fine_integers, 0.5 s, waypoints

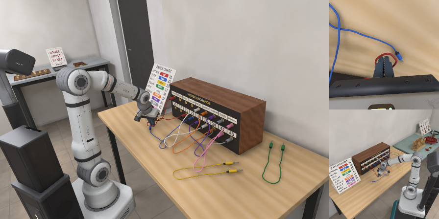R 485 -41 67, 36 6 -93, -7 100 3, 2. Base. Camera -424 -698 682, 77 48 -43, 48 -87 -11
48467,-4069,6668,-875,27738,654,165,0,0,0

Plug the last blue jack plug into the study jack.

49937,-6937,8611,1421,30212,273,663,17,-3,-1
